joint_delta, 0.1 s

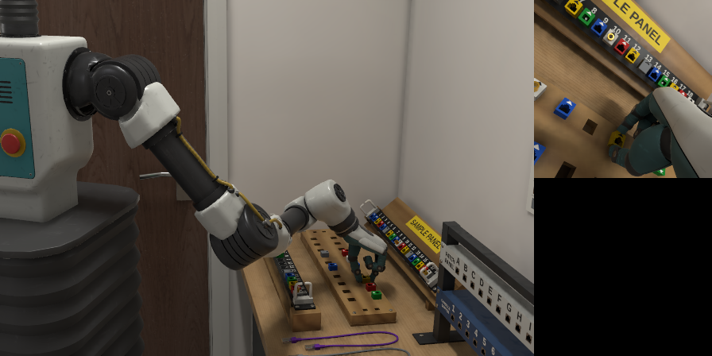R joints 2 37 81 3 -69 68, 402 -569 42, 0 0 -100, 42 -91 0, 6, tips 15 32 125, 15 61 126, 7 44 72, -10 41 64, -21 39 58. Torso joints 444. Base. Camera -981 -706 677, 93 25 -28, 26 -96 1

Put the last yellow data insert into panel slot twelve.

R498505510505491501494t501513496i502487496m500500497r500500497l501501497 B500500500
